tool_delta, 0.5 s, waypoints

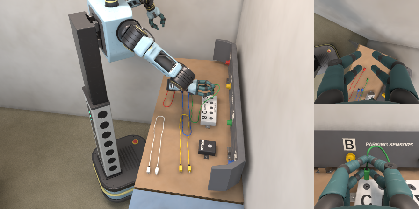R 290 965 1224, 99 0 -16, -16 -2 -99, 0, tips 19 -3 130, 19 6 132, -19 12 131, -19 -11 130. L 2 813 1703, 37 91 18, 89 -40 23, 22, tips 19 19 131, 19 -19 131, -19 -19 131, -19 19 131. Base. Camera 1062, -1 66 75, 100 2 0

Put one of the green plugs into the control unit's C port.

R481500499499502497500t500534471i500453449m500453454r500546455 L500500500500500500501t500500499i500500500m500500500r500500500 B500500500
